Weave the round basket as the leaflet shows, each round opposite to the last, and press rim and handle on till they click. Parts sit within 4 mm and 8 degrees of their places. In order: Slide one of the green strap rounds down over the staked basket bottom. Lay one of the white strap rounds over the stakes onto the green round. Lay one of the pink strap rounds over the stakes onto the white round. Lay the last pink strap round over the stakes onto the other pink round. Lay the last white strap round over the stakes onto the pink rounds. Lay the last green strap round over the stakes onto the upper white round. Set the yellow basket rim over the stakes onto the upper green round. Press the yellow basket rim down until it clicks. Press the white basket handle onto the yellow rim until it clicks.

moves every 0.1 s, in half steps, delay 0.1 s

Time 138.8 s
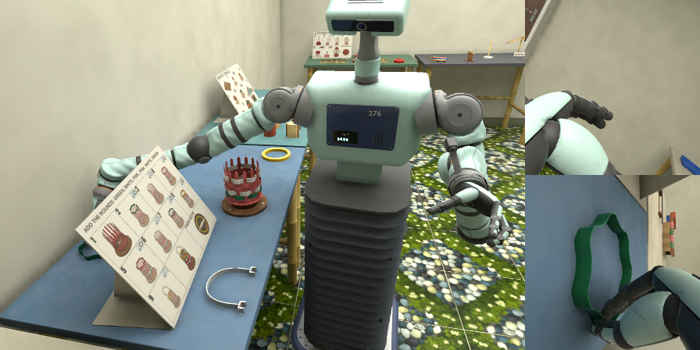C527 R363653465447583483529500404012t518535605i518546604m503573605e447605513 L580583368419515443443503582080t513510603i518411604m503411605e637638439

R514440505499504502500
R523414508500506500500
R528402512500508500500
R533400512500508500500
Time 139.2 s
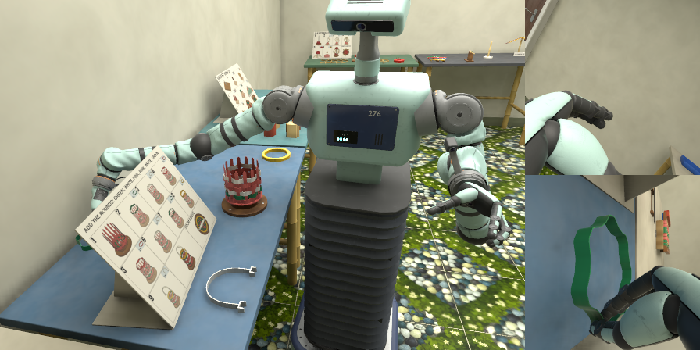C527 R366641466446583485526500404012t518534604i517545604m503573605e448605522 L580583368419515443443503582080t513510603i518411604m503411605e637638439

R535400512498508499500
R533400512498510499500
R534400513500510500500
R536400515500510500500e498462535
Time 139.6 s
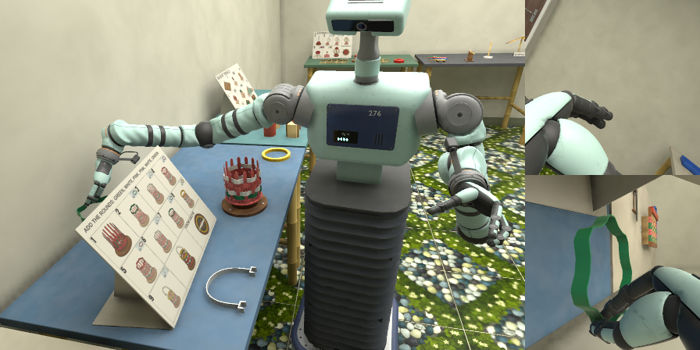C527 R372620469445583489519500402012t518534604i517545604m503573605e448599535 L580583368419515443443503582080t513510603i518411604m503411605e637638439

R538400516498510499500
R540402515498510499500
R540402515501510498500
R542402516501510498500
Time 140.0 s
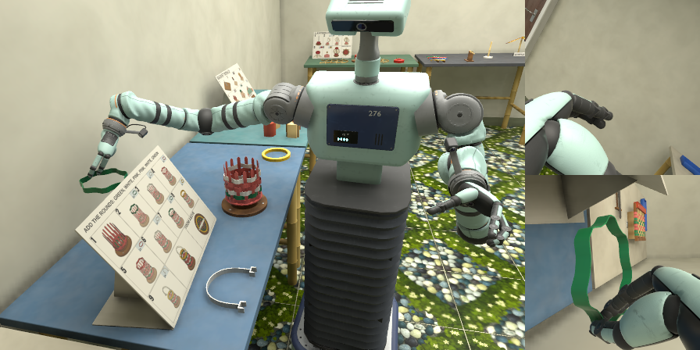C527 R381599472444583493511500401012t518534604i517545604m503573605e448590543 L580583368419515443443503582080t513510603i518411604m503411605e637638439

R545404519500512500500
R547406520500512500500
R551416520500512500500
R551430520500512500500
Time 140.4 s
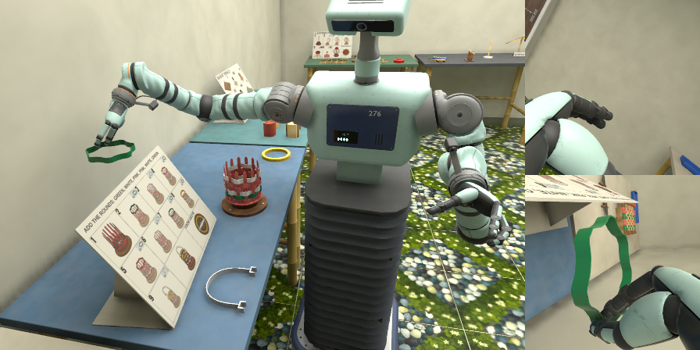C527 R389581475444583498504500400012t518534604i517545604m503573605e449580548 L580583368419515443443503582080t513510603i518411604m503411605e637638439

R547458520500510500500
R540482515501508498500
R524492511
R508496506500502500500
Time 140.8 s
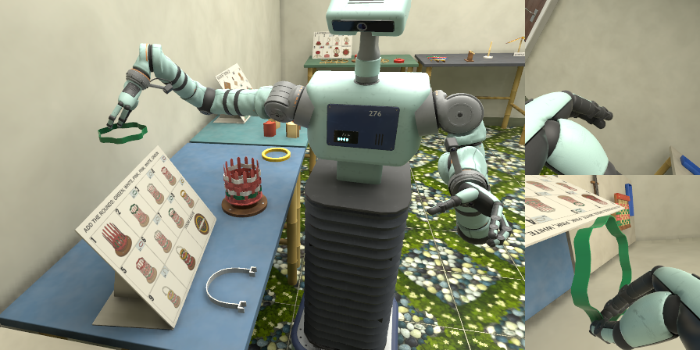C527 R400569480444583503495500400012t518534604i517545604m503573605e450576552 L580583368419515443443503582080t513510603i518411604m503411605e637638438

hold
hold
hold
B502505493
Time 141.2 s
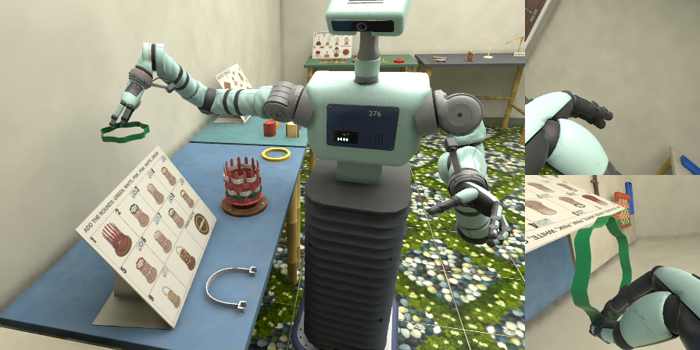C527 R401569480444583503494500400012t518534604i517545604m503573605e451576553 L580583368419515443443503582080t513510603i518411604m503411605e637638438

B506514480
R508494498500500500500 B509524466
B513532453
B517539443
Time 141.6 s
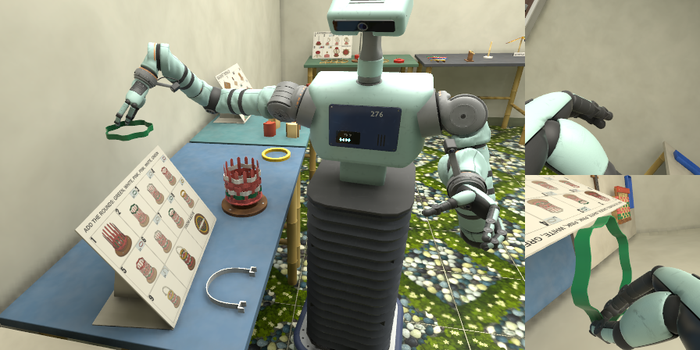C527 R404570487445583507488500401012t518534604i517545604m503573605e459576556 L576583365416515448448503585080t513510603i518411604m503411605e638638431

B519544436
B520547431
B521548429
B521547430
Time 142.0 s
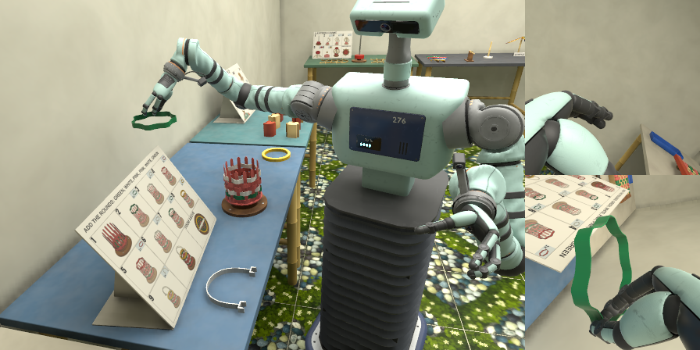C527 R420569505447583517469500405012t518534604i517545604m503573605e486576563 L565583352407514465465503594080t513510603i518411604m503411605e637638405

B520544435
B517539442
B514533452
B510525465
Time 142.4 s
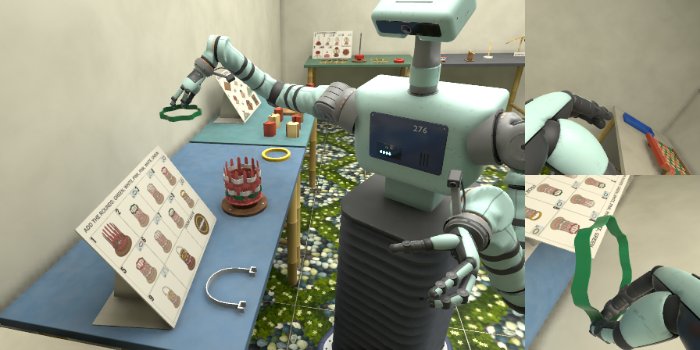C527 R438569521451583528451500413012t518534604i517545604m503573605e514576564 L549584341402514485485502599080t513510603i518411604m503411605e631638380

B506515478
hold
hold
hold
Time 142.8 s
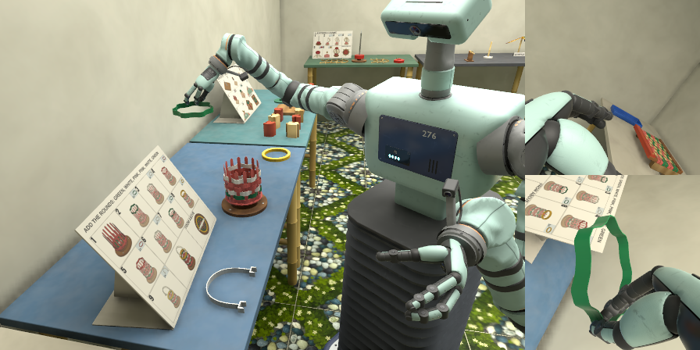C527 R446569525453583531444500417012t518534604i517545604m503573605e525576563 L543583338401514492493502600080t513510603i518411604m503411605e627638370

hold
hold
hold
hold
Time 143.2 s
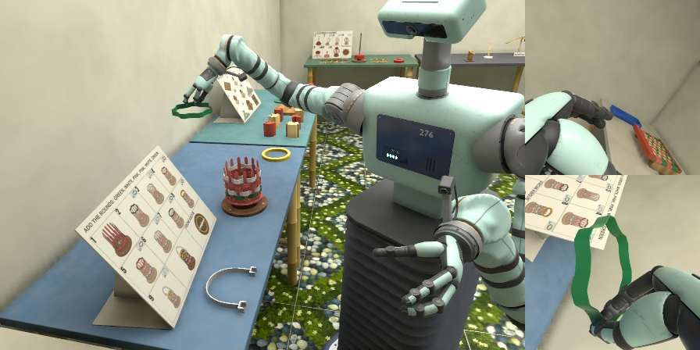C527 R445569526454583531445500417012t518534604i517545604m503573605e525576563 L543583339401515492492503600080t513510603i518411604m503411605e628638371

hold
R504498501500498500500
R516498498500492500500
R528502495500484500500
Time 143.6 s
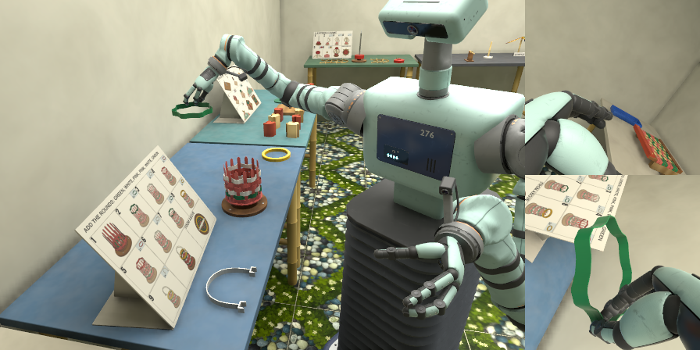C527 R445569526453583531445500416012t518534604i517545604m503573605e525576563 L543583339401515492492503600080t513510603i518411604m503411605e628638371

R540522491500476500500
R549544492500470500500
R551558493500468500500
R552566491498468499500
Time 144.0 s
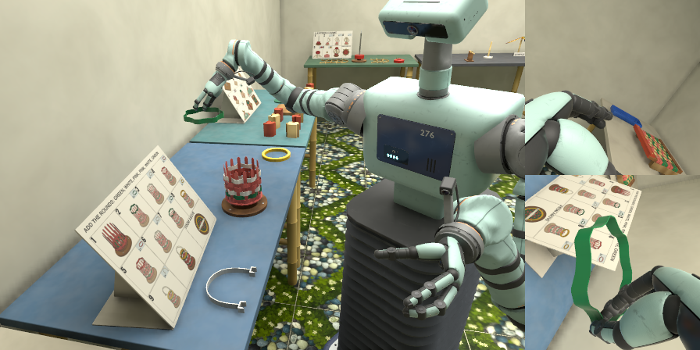C527 R453575524448583523460500408012t518534604i517545604m503573605e530584565 L543583339401515492492503600080t513510603i518411604m503411605e628638371

R553570490498470499500
R551570489501470498500
R548566489501472498500e542562485
R544562491498476499500
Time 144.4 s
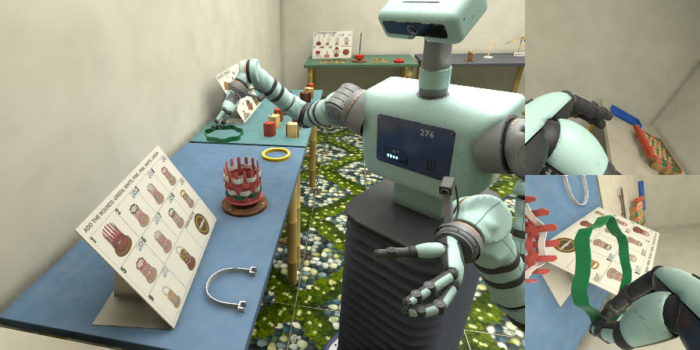C527 R463591522444582510482500402012t518534604i517545604m503573605e540599564 L543583339401515492492503600080t513510603i518411604m503411605e628638371

R536550493499484497500
R528532495499490497500
R518514498
R508502498500498500500
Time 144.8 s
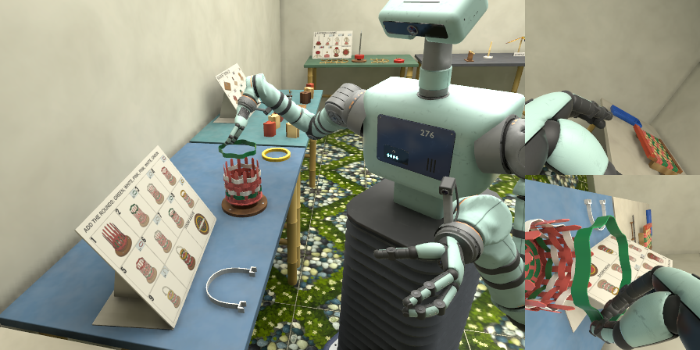C527 R471602520444583502496500400012t518534604i517545604m503573605e548608560 L543583339401515492492503600080t513510603i518411604m503411605e628638371

hold
hold
R503510499499500497500
R503524499499500494500
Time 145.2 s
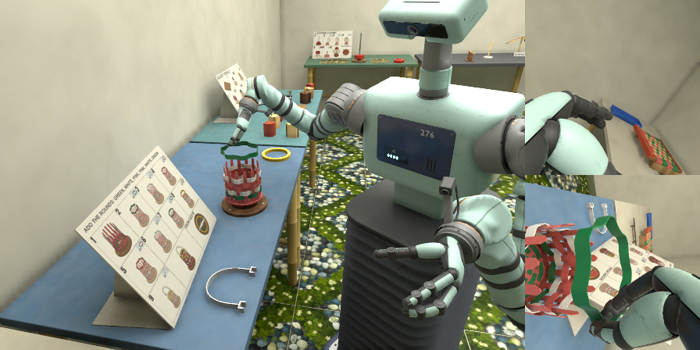C527 R472603520444583502497500400012t518534604i517545604m503573605e549609560 L543583339401515492492503600080t513510603i518411604m503411605e628638371

R503530499499500494500
R503532499
R503526499e507524483
R504520501e505520486
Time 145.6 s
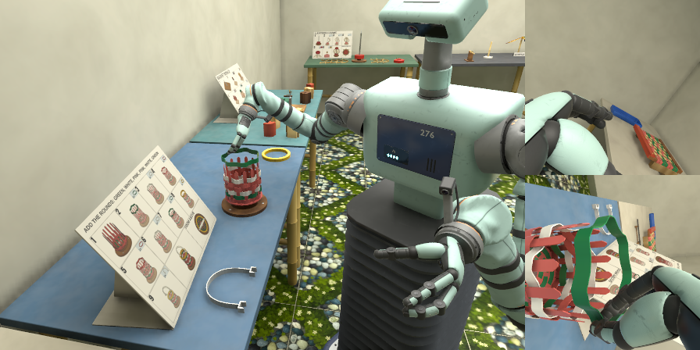C527 R472609520447585501497499400012t518534604i517545604m503573605e551612558 L543583339401515492492503600080t513510603i518411604m503411605e628638371

R504516501e505514489
R503516499
R503518499
R503524499
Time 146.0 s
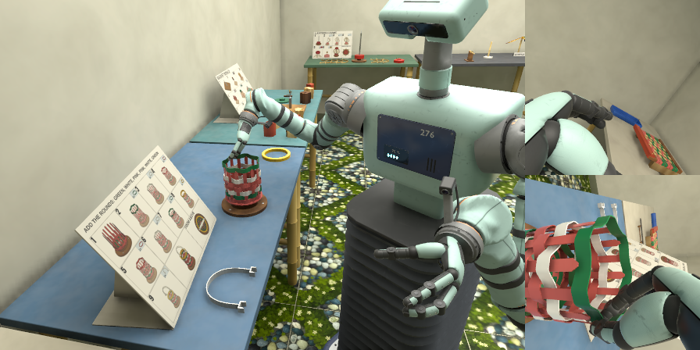C527 R472615520447585501497499400012t518534604i517545604m503573605e552616555 L543583339401515492492503600080t513510603i518411604m503411605e628638371

R503516499
R504508501
R504502501
hold
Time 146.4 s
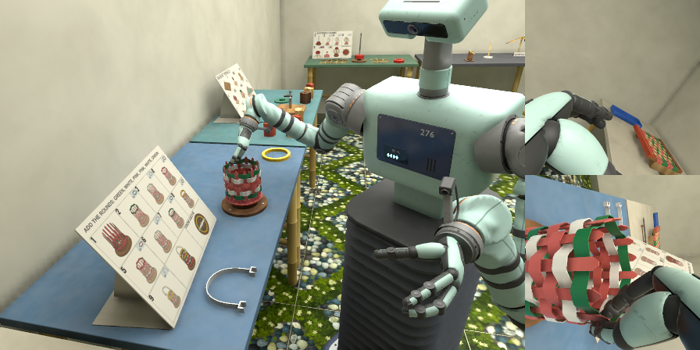C527 R472620520447585501497499400013t518534605i517545604m503573605e554619553 L543583339401515492492503600080t513510603i518411604m503411605e628638371

R503496499
hold
Rt501494501i500502500
Rt504495501i499502500
Rt505495500i499502500
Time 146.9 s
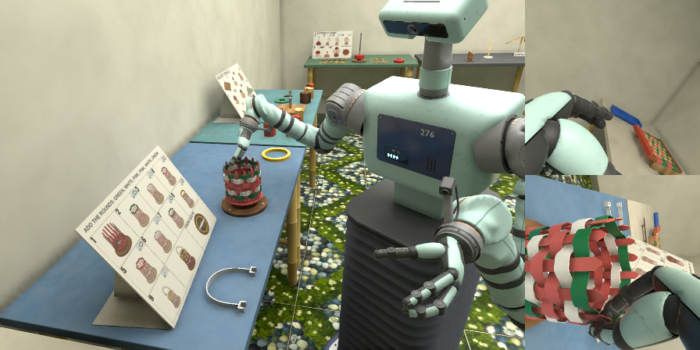C527 R472620520447585501497499400013t518533605i517545604m503573605e554619553 L543583339401515492492503600080t513510603i518411604m503411605e628638371

Rt503496500i499502500
Rt499498500i500502500
Rt497497500i501502500
Ri501502500
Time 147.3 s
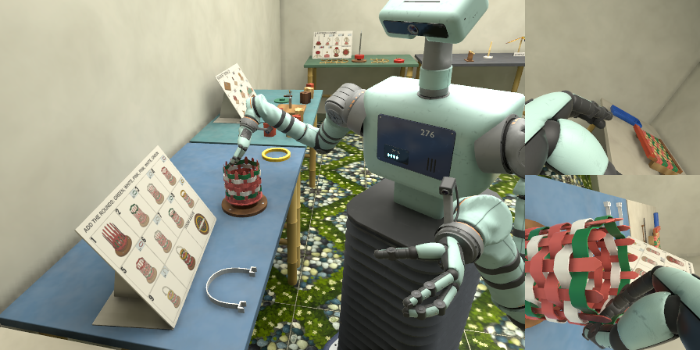C527 R472620520447585501497499400020t521528605i517548604m503573605e554619553 L543583339401515492492503600080t513510603i518411604m503411605e628638371

Rt498498499i500503500
Rt499497500i500503501
Rt499497500i500504501
Rt499495500i500504501
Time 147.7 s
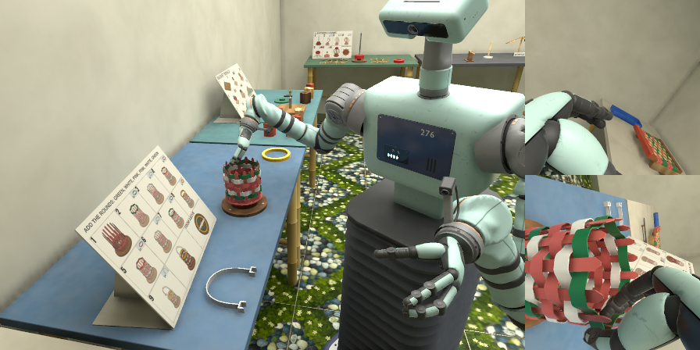C527 R472620520447585501496499400025t519525605i517551604m503573605e554619553 L543583339401515492492503600080t513510603i518411604m503411605e628638371

hold
Rt499495500i500503500
R503494499t500495500i500503500
R503480499i500503500
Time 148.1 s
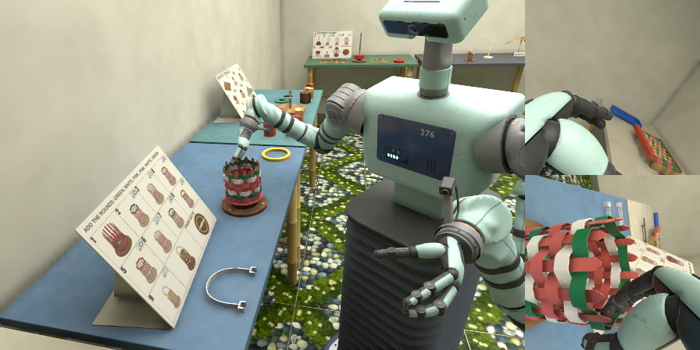C527 R472620520447585501496499400032t518520605i517555605m503573605e554619553 L543583339401515492492503600080t513510603i518411604m503411605e628638371

R503462502500502500500t500498500i501504500
R506448506i501504500e486468524
R510440514498504499500e489462527
R523452542498510499500e519466525
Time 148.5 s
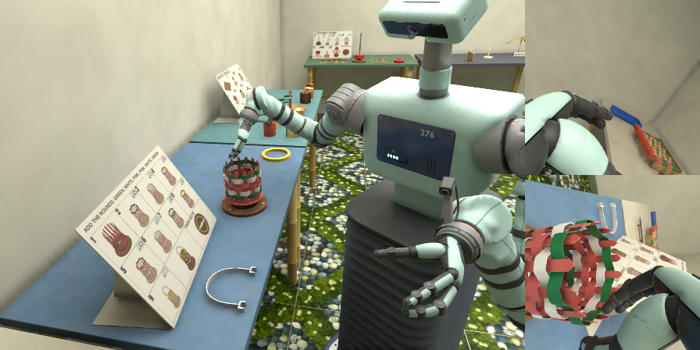C527 R472611521447585502495499400037t518517605i518560605m503573605e552615557 L543583339401515492492503600080t513510603i518411604m503411605e628638371

R537470571499514497500e547476520
R544490585499518497500e559490509
R543506587499520497500e562502498
R542518584499518497500
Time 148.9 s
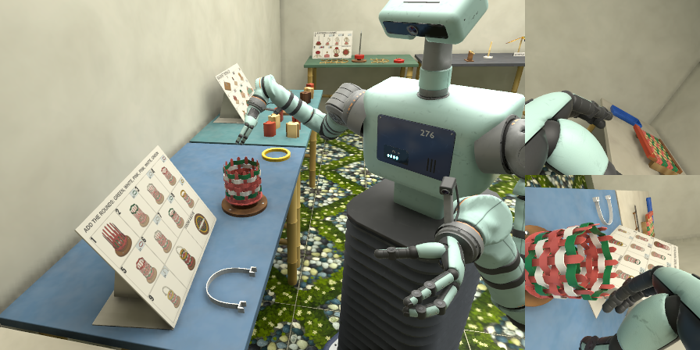C527 R479607534449586506485499401037t518517605i518561605m503573605e560609561 L543583339401515492492503600080t513510603i518411604m503411605e627638371

R542524584499518497500
R543526582499518497500
R543528582501518496500e541510486
R542530581502518497500
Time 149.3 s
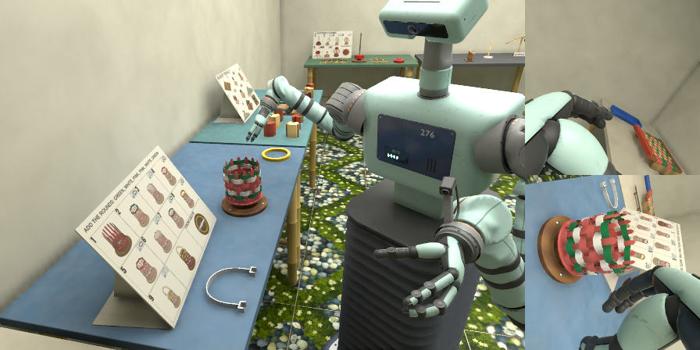C527 R489613556452587513470498405037t518517605i518561605m503573605e573610559 L543583339401515492492503600080t513510603i518411604m503411605e628638371

R542532581502518497500
R542532581501518496500
R542532581499518497500e514506490
R541532583499516497500e508506491
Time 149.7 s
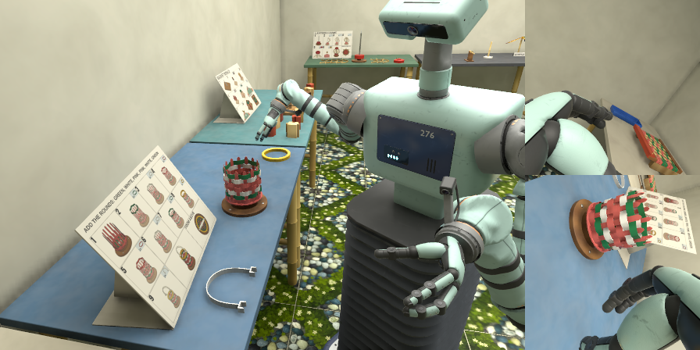C527 R497620575457588519458498409037t518517605i518561605m503573605e579612557 L543583339401515492492503600080t513510603i518411604m503411605e627638371

R539532582502516497500e505502496
R540532580502516497500e503500499
R540530580501516496500e497496505
R540528580501516496500
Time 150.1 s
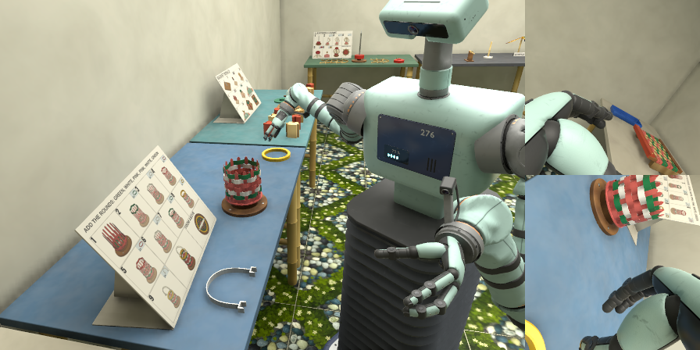C527 R506628593461589523447498415037t518517605i518561605m503573605e580612556 L543583339401515492492503600080t513510603i518411604m503411605e628638371

R540526580501514498500
R540520577501512498500
R536514572502512497500
R529508558502510497500
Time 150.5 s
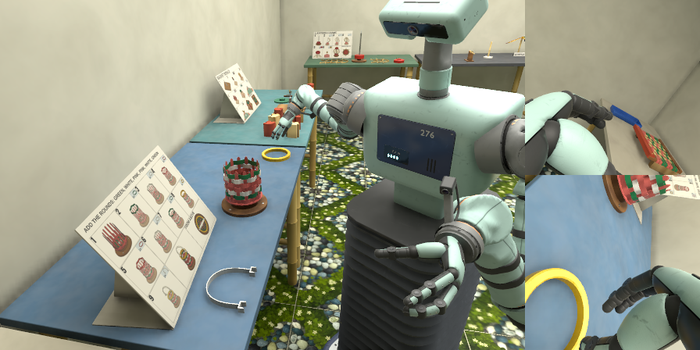C527 R515634611464590526439499421037t518517605i518561605m503573605e578609559 L543583339401514492492503600080t513510603i518411604m503411605e627638371

R521502541
R512498522
R504496505503502499500
R501496498
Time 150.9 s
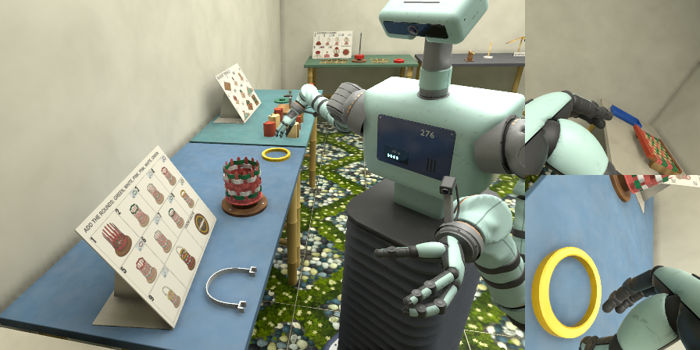C527 R518635619466590527437499422037t518517605i518561605m503573605e575604563 L543583339401515492492503600080t513510603i518411604m503411605e627638371

hold
R501500498
R500512500
R500524500
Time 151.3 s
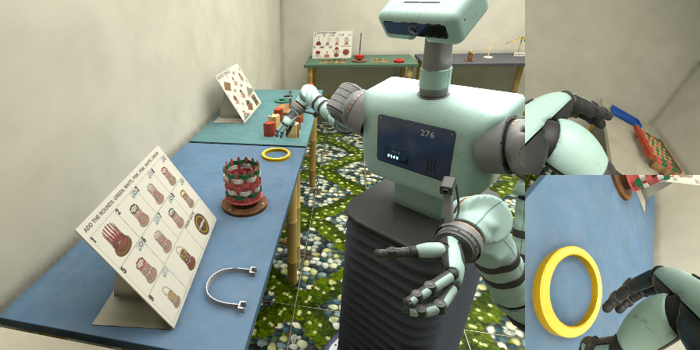C527 R518636619466590528436500423037t518517605i518561605m503573605e575605562 L543583339401515492492503600080t513510603i518411604m503411605e627638371

R499536497e488520489
R501546496e482526488
R501544498
R501538498
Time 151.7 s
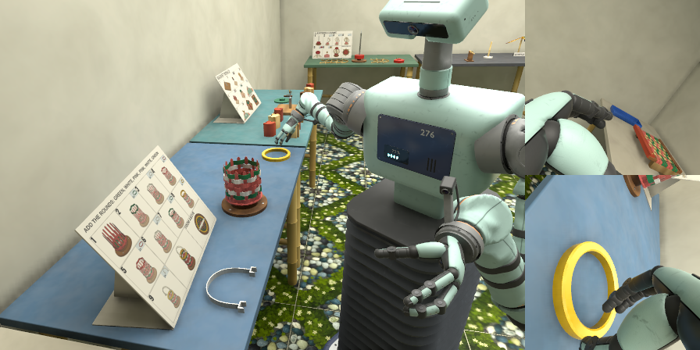C527 R518645619466590528436500423037t518517605i518561605m503573605e572609560 L543583339401514492492503600080t513510603i518411604m503411605e628638371

R501528498
R501518498
R501510498
R501506498
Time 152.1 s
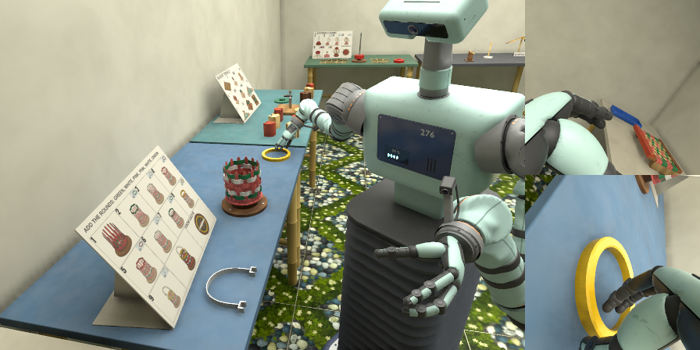C527 R518652619466590528436500423037t518517605i518561605m503573605e570611559 L543583339401515492492503600080t513510603i518411604m503411605e628638371

hold
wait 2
Rt499508500i500496501
hold
Rt499508500
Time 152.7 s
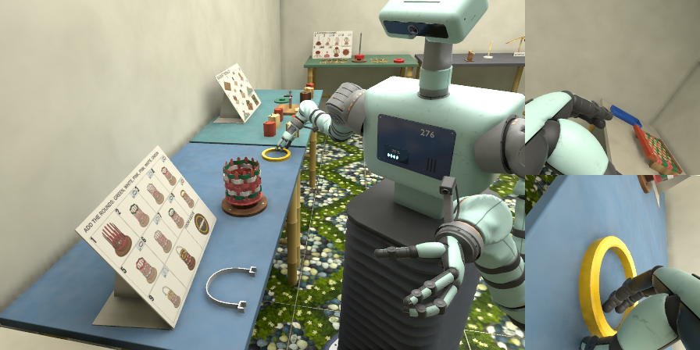C527 R518653619466590528436500423036t518518605i518560605m503573605e570611559 L543583339401515492492503600080t513510603i518411604m503411605e628638371

Rt500507500i500496501
Ri500496500
Ri500496500
Ri500495500
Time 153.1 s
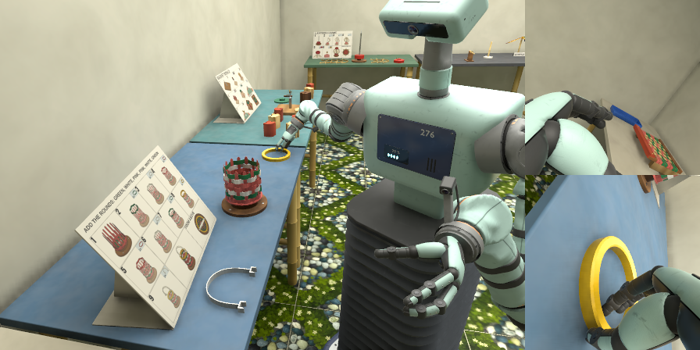C527 R518653619466590528436500423025t517527605i518556607m503573605e570611559 L543583339401515492492503600080t513510603i518411604m503411605e628638371

Ri500496500
Ri500495499
Rt500501499i499493498
Rt500502499
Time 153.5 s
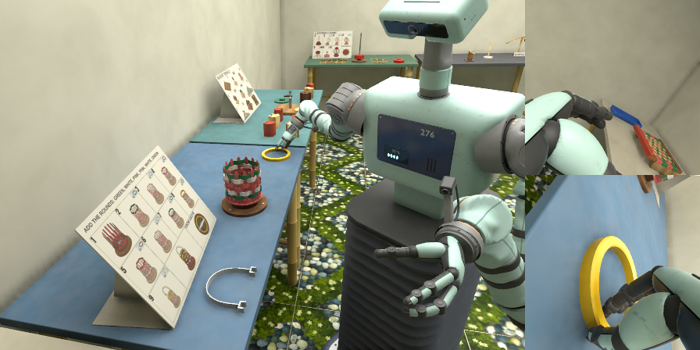C527 R518653619466590528436500423021t517528605i518551607m503573605e570611559 L543583339401515492492503600080t513510603i518411604m503411605e628638371

hold
Rt501505499
R501486498t502508498
R501472496t502509498
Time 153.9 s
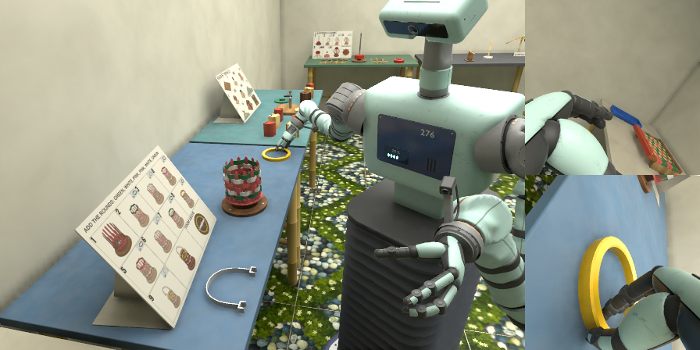C527 R518653619466590528436500423022t517527605i517549606m503573605e570611559 L543583339401515492492503600080t513510603i518411604m503411605e628638371

R493452478500498500500
R485434458500494500500
R482426444500490500500
R479428435497490501500
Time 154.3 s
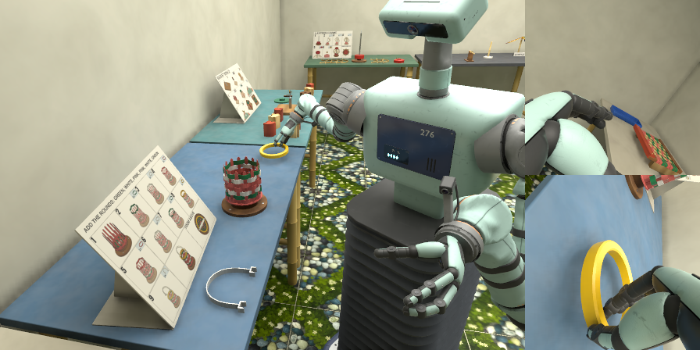C527 R516643614466590528438501422020t518530605i518551606m503573605e575611558 L543583339401515492492503600080t513510603i518411604m503411605e628638371

R474432432497488501500
R473434429499488502500e519492501
R473436429499488502500e516490501
R473438426497486501500e513484506
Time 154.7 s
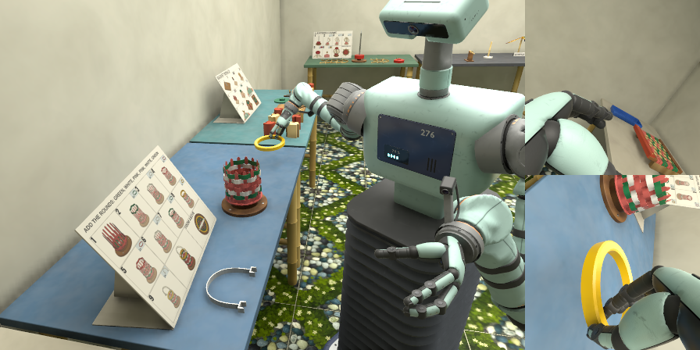C527 R511628599465590526444502417020t518530605i518551606m503573605e581610558 L543583339401515492492503600080t513510603i518411604m503411605e627638371

R472438423497486501500
R470440422497488501500
R470444422497488501500
R470448422499488502500
